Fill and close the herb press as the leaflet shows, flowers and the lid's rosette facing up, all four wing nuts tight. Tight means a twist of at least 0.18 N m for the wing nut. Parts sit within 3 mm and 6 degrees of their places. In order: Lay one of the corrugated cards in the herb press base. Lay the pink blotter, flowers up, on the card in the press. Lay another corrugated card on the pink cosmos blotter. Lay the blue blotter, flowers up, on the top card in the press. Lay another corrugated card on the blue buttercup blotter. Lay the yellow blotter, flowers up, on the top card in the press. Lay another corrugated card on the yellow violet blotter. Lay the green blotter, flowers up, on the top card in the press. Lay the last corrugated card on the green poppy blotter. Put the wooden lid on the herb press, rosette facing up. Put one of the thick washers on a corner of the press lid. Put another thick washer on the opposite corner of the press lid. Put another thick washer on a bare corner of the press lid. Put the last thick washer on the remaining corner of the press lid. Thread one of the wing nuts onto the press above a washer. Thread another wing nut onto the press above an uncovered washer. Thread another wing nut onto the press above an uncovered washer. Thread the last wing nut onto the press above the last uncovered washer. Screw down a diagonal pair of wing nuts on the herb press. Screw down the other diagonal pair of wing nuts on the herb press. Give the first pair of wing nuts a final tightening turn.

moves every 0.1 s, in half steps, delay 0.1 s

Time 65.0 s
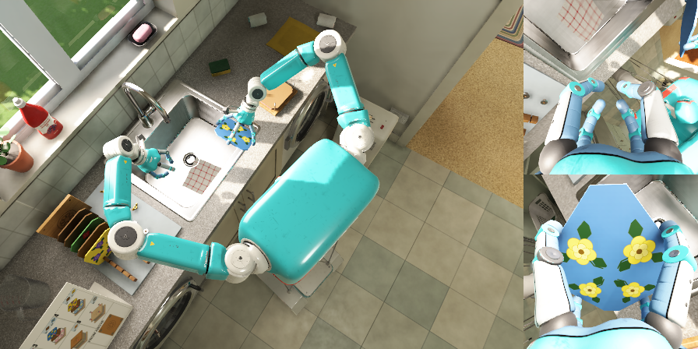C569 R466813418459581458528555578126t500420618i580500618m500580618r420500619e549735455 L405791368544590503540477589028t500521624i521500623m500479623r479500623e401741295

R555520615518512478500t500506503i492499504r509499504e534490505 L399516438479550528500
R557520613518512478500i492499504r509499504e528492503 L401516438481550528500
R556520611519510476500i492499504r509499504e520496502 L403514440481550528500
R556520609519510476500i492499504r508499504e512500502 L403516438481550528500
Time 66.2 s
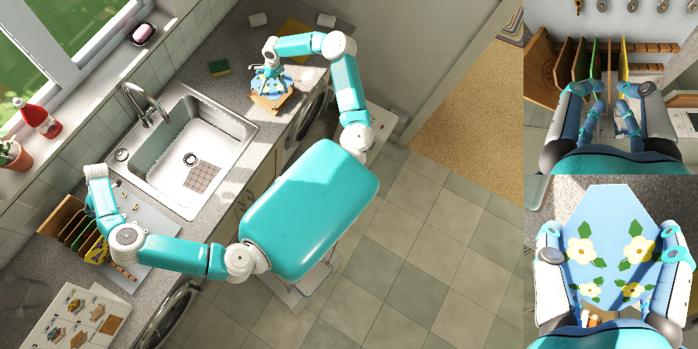C569 R501831490499600499562501579126t500420619i581500618m500581618r420500618e557740459 L345809329474587458593535514028t500521624i521500623m500479623r479500623e400745293

R504514502i492498503r508498503 L498512492
Ri492498503r508498503
Ri492498503r508498503
Ri492498504m501491504r508498504
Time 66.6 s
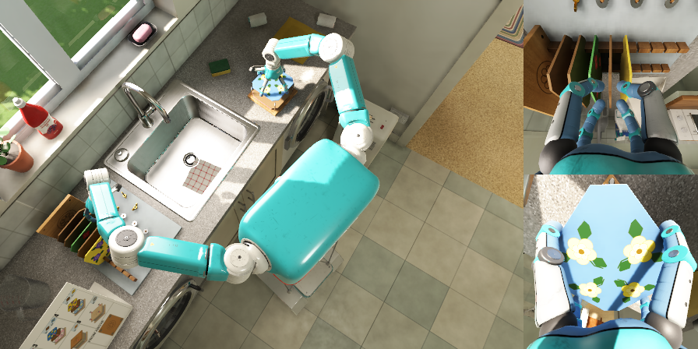C569 R502835491500600500562500578126t500420619i580500618m500581618r420500618e556743459 L344813327473587458592535514028t500521624i521500623m500479623r479500623e399747292

Ri492498504m501491504r508498504
Ri492498504m501491504r508498504
Ri492498503m501491503r508498503
Ri492498503m501492503r508498503
Ri492498503m501492503r508498503
Ri492498504m501492504r508498504
R502508500500502500500i492498504m501492504r508498504 L500502496
R502528500500504500500i492498504m501491504r508498504 L496514490
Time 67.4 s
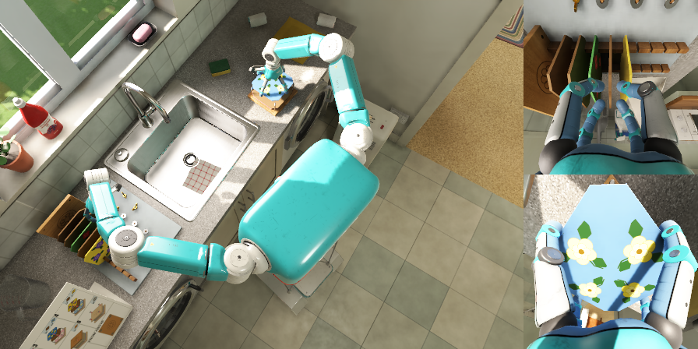C569 R502834491500600500562500578126t500420619i580500618m500580618r420500618e556743459 L344813327473587458592535514028t500521624i521500623m500479623r479500623e399747292

R500546498498506500500i492498504m501491504r508498504 L492526484
R500556498i492498504m501491504r508498504 L488532482
R502552500i492498504m501492504r508498504 L488532482
R502538498i492498504m501492504r508498503 L492526484
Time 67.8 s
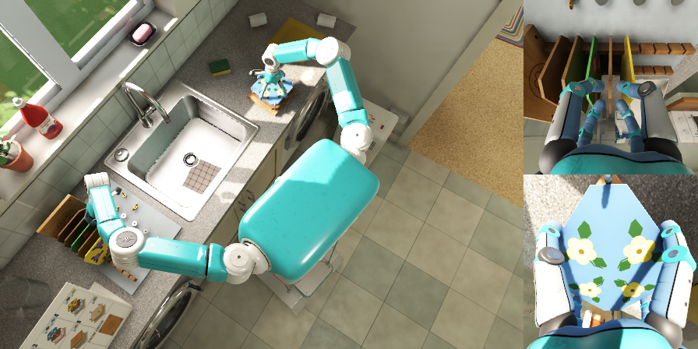C569 R502842491500600499564501576126t500420619i580500618m500580618r420500619e553749460 L343817325473587458592535514028t500521624i521500623m500479623r479500623e399750291

R502520498i492498504m501492504r508498503 L496514490
Ri492498504m501491504r508498503 L500506494
Ri491498503m501491503r508498503
Ri492498503m501491503r508498503
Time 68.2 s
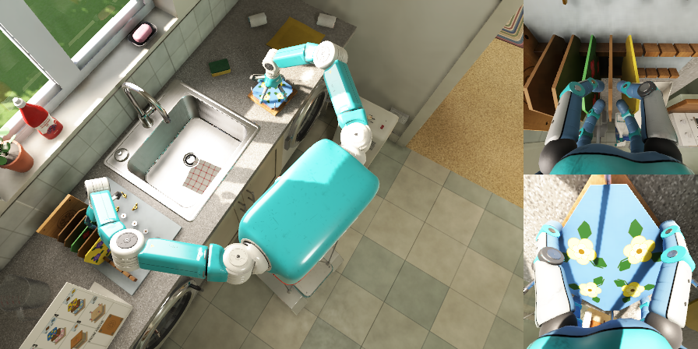C569 R502850491500600499564500576126t500420619i581500618m500580618r420500618e552753460 L341822322473587458592535514028t500521624i521500623m500479623r479500623e398752291

Ri492498503m501492503r508498503
Ri492498504m501492504r508498504
Ri492498504m501492504r508498504
R502496500i492498504m501491504r508498504 L502494498
Ri492498504m501491504r508498504
